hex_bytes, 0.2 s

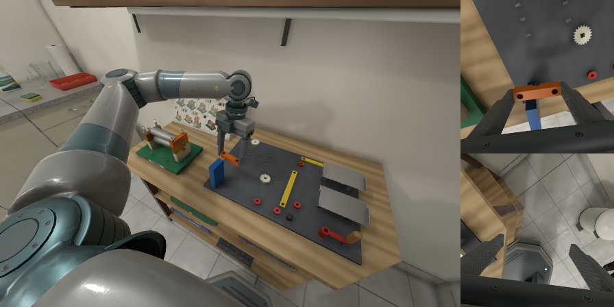R 558 360 9, 0 100 0, 29 0 -96, 128. L -1 419 410, -10 98 -15, 77 -1 -64, 87. Base. Head 29 44. Camera 544, 0 70 72, 100 0 0

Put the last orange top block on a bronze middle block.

80080080080080080000074E5996CB866843A47655800800800800800
